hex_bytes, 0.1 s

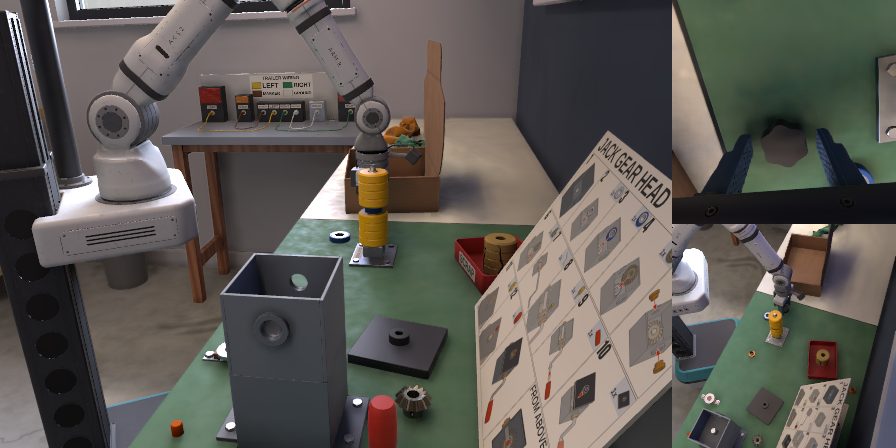R 66 400 1109, 0 100 0, -28 0 -96, 58. Camera 421, -1 34 94, 100 4 0

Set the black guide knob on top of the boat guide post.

801800809800800800D58
